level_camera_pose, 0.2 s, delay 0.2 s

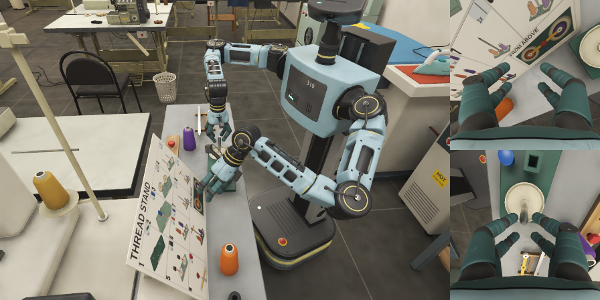R -24 655 840, 0 100 0, -98 0 -21, 21, tips 18 -18 131, 19 19 131, -19 18 131, -19 -18 131. L -40 624 522, -46 88 -11, 51 37 78, 46, tips 19 31 131, 19 -31 131, -19 -31 131, -19 31 131. Base. Camera 754, 0 66 76, 100 -1 0
R494664460500600500402500479021t500500500i500500500m500500500r500500500 L490656381454588489551537578046t500500500i500500500m500500500r500500500 B500500500

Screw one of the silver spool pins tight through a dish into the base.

R491664457500600499468500405020
